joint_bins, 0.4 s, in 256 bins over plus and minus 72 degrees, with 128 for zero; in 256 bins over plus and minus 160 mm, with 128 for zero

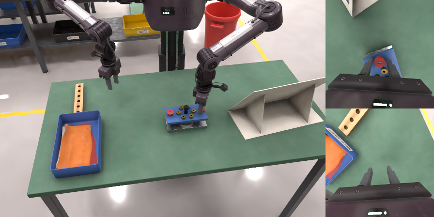R joints 105 80 -120 131 -77 -8 79, 322 -306 1020, 0 1 -100, -87 49 1, 42. L joints 91 28 -116 101 -65 -4 52, 435 111 950, -1 1 -100, 94 -33 -1, 42. Torso joints 863. Base. Camera 1329 -87 1872, -70 1 -72, 3 100 -1

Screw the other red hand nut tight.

128 128 128 128 128 128 128 97 137 135 132 141 121 132 135 98 129 128 128 128
